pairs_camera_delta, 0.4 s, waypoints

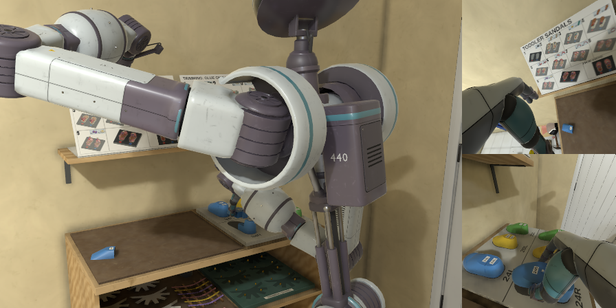R 42 225 1754, -24 78 58, 87 -10 49, 32, tips 22 21 153, 22 92 155, 9 55 79. L -349 -131 1353, 0 98 22, 77 14 -63, 119, tips 22 14 152, 30 -130 154, 6 -130 154. Camera 688, 0 -98 -22

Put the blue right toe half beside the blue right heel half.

R: position x=-1 y=+11 z=+3 rotation rx=-0.1 ry=+0.1 rz=-0.4 grip=-15 thumb thumb_x=+2 thumb_y=+25 thumb_z=-5 index index_x=+4 index_y=-25 index_z=-6 middle middle_x=+0 middle_y=+0 middle_z=+0 | L: position x=+1 y=-1 z=+0 rotation rx=+0.1 ry=+0.0 rz=+0.1
